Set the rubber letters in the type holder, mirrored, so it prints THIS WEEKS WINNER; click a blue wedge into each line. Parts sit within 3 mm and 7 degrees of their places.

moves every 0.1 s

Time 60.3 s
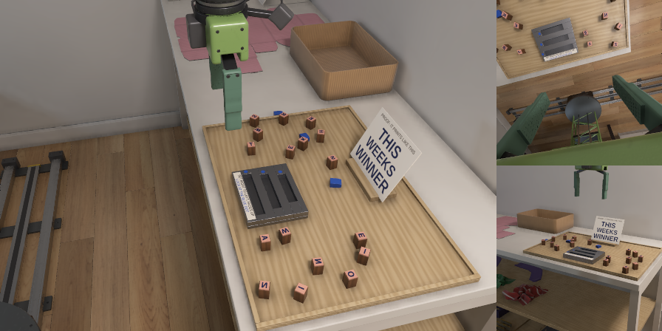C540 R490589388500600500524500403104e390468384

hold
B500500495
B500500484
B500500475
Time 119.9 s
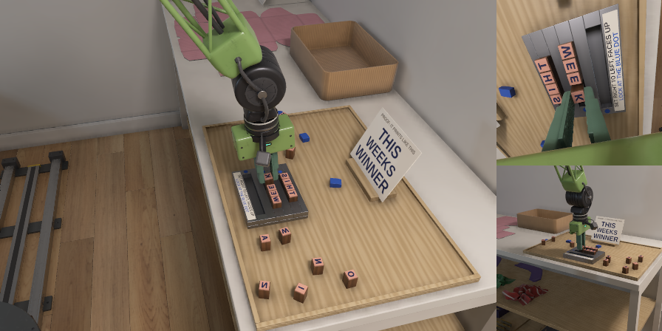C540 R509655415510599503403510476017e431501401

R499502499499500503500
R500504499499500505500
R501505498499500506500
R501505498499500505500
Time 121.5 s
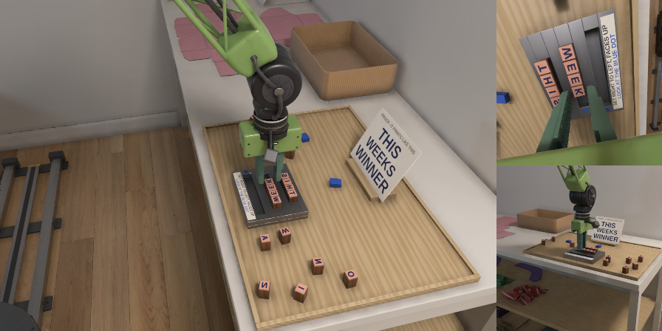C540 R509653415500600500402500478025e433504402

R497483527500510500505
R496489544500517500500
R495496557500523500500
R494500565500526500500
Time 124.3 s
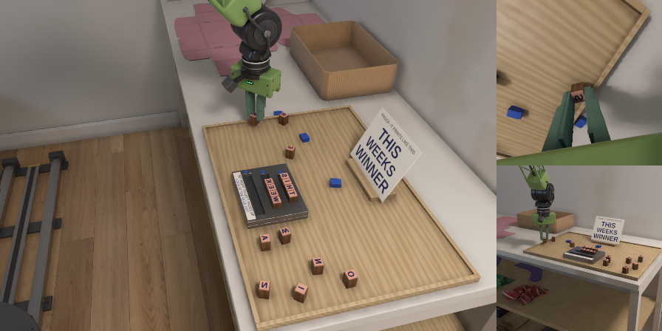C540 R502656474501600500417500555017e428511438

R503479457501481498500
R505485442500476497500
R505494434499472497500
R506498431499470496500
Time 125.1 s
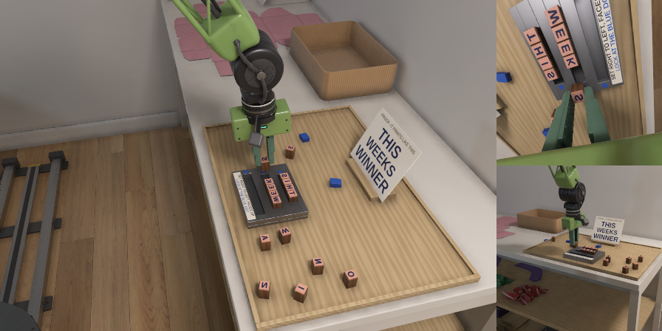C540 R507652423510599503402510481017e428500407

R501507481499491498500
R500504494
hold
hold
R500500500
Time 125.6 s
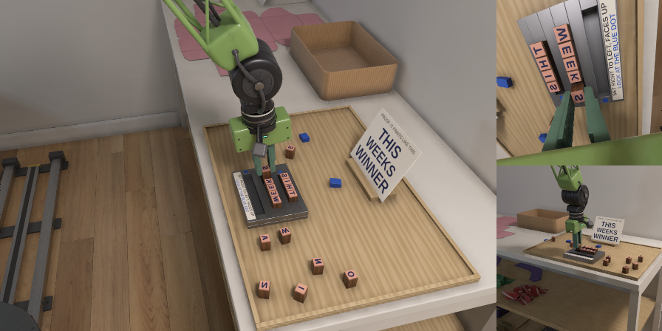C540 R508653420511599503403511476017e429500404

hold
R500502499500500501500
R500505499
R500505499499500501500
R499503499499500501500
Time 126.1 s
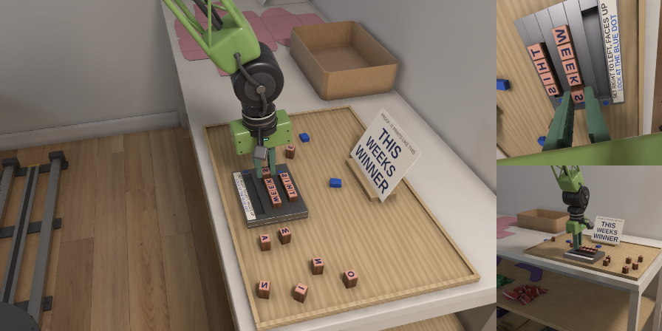C540 R507655419510600502403510476017e431501404

R499502499499500502500
R500503499499500504500
R500505499499500506500
R500505498499500505500
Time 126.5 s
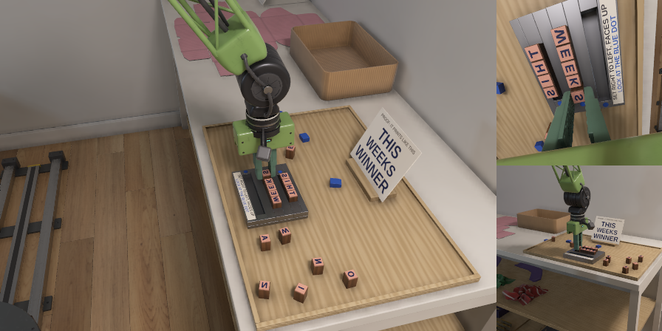C540 R507656419504600501403504476017e433504405

R501505498499500504500
R501504498499500503500
R500503499
hold
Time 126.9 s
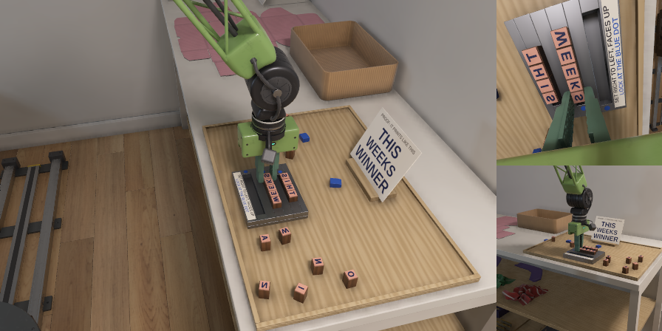C540 R508658419499600499403499476017e435506405

hold
R500501500500500500510
R501501500500500500508
hold
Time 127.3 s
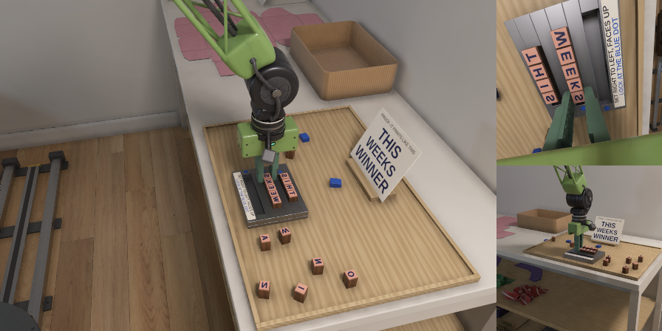C540 R508658419500600499403499476017e435506405

hold
hold
R500500500
hold
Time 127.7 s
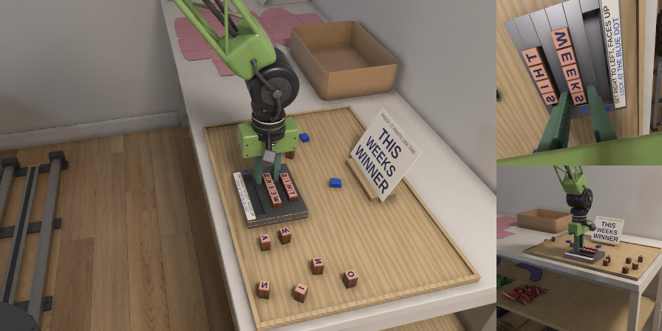C540 R508658418500600499403499476025e435506405

R500494500
R500489499
R500486497500503500500
R502487494500508500505
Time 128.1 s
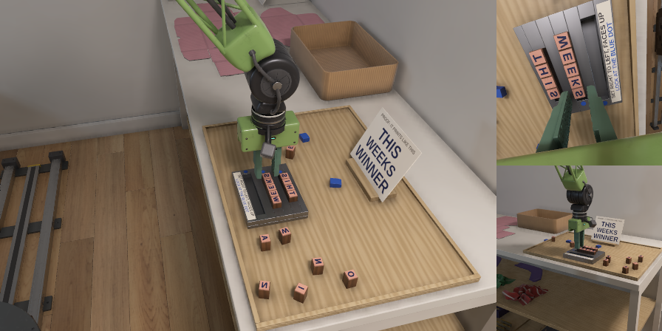C540 R508654418500600499403500478025e433504404

R504492484500519500500
R506497473500530500500
R508500465500539500500
R509500461500545499500
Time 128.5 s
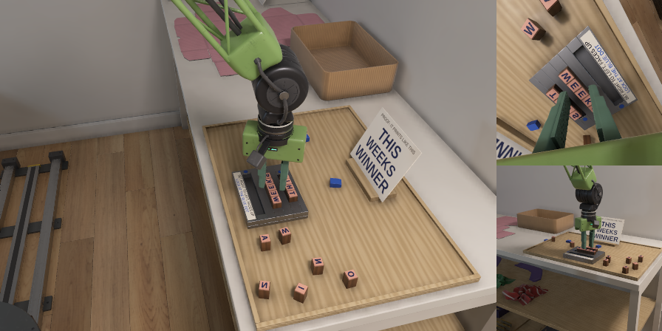C540 R511652405500600500404500527030e433503397

R509499459500547499500
R509500458500547500500
R508501461500545500500
R507502465500540500500
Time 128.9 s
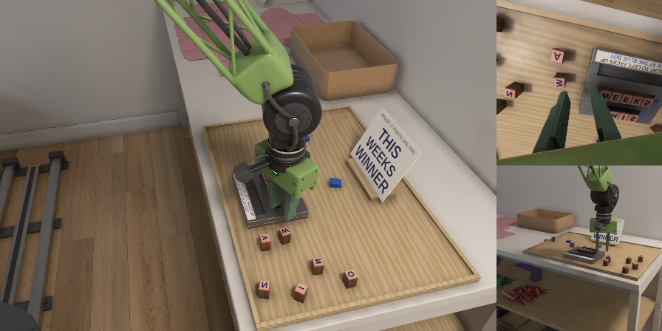C540 R515652388500600500443500582030e435504386

R506503474499531500500
R504504484499519500500
R501503493500509500500
hold
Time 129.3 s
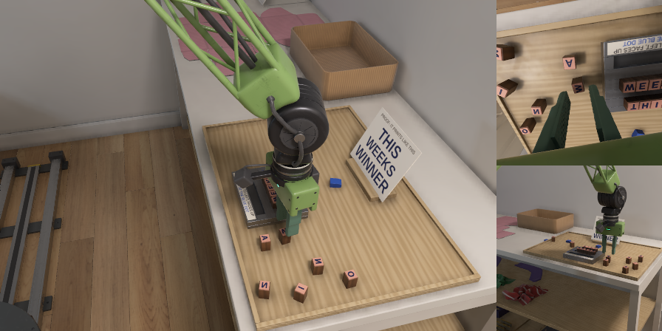C540 R516653382500600500465500594030e437506381

hold
hold
hold
R500508500
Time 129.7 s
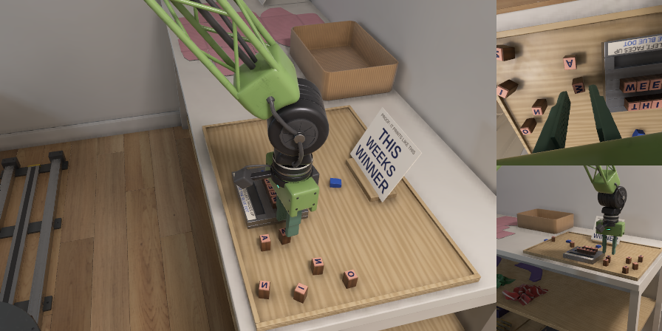C540 R516653382500600500465500594030e437506381

R500516500500499499500
R501517500
R500510500500499500481
R500505500
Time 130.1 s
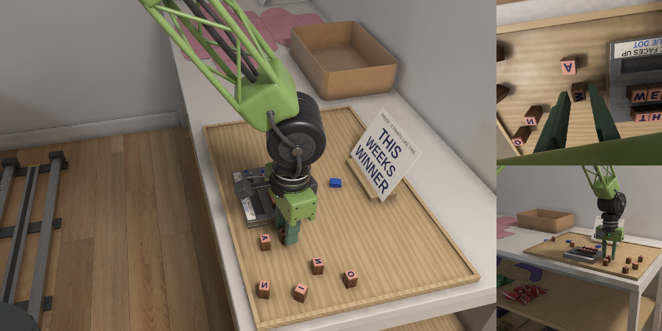C540 R516659382500600500464500593025e439509381

hold
R500500500
hold
hold
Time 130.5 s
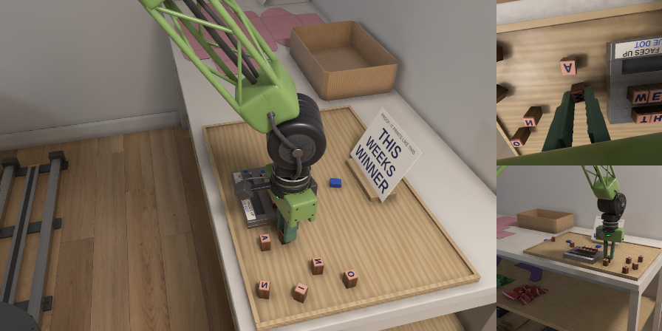C540 R516659382500600500463500593017e440509381

R500499500500500500493
R499493501500497499504
R498486503500493499500
R495480507500483499500
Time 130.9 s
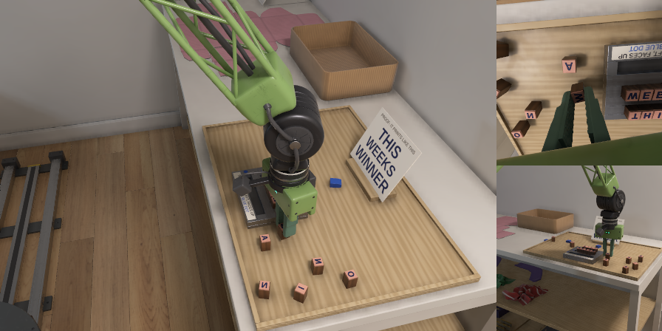C540 R515655383501600500456501590017e438507382

R492480511500473498500
R489485514500465498500
R488493516499461497500
R489499516499459497500
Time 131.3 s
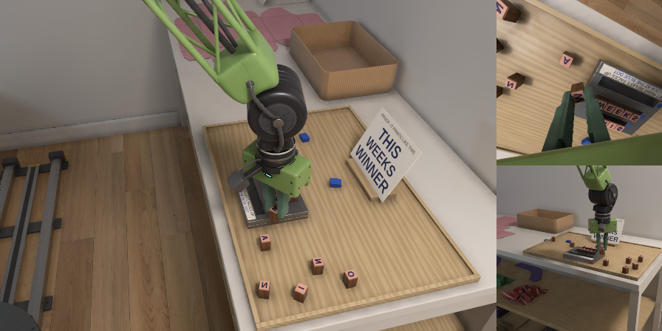C540 R512650388504600501421503561017e432501385

R487499516499459497500
R488500516498459497500
R488500516498458496500
R489501514498464497500
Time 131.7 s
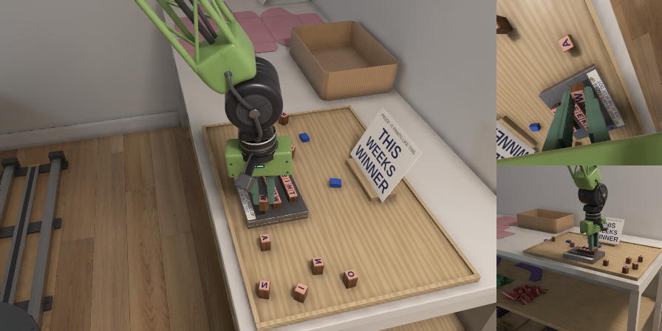C540 R505650396509600502401510497017e428497389

R492505510498474498500
R495508506499484499500
R498507502
R500505501500498500500
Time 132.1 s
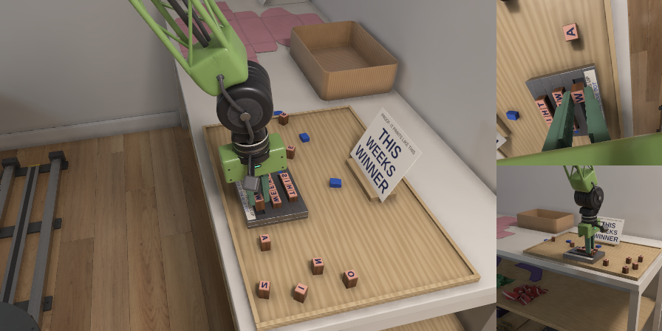C540 R504653398510599503403511477017e428497390

hold
hold
hold
hold
R499502499
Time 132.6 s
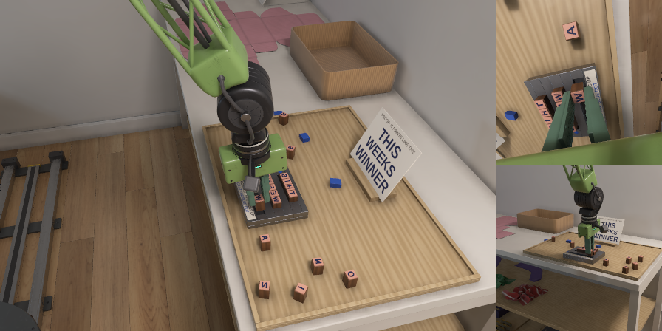C540 R504653398510599503403511476017e429497390

R499504499499500500500
R499505499
R499503499499500501500
R499502498500500502500
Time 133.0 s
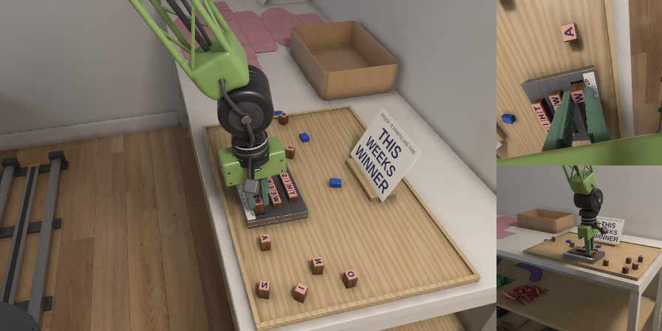C540 R503655398510600502403510476017e429498391

R500503498499500504500
R500505498499500505500
R500506498499500505500
R500506498499500505500
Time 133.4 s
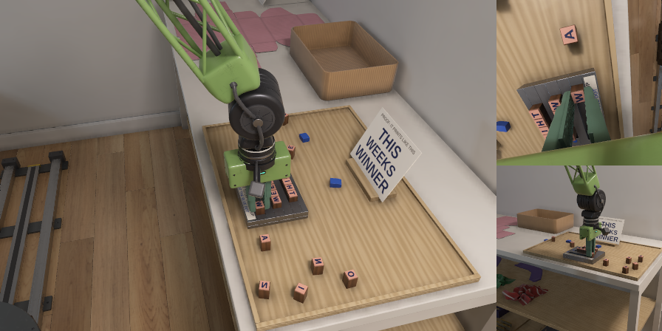C540 R504657397503600501403503476017e432501391

R500505498499500504500
hold
hold
R500500500
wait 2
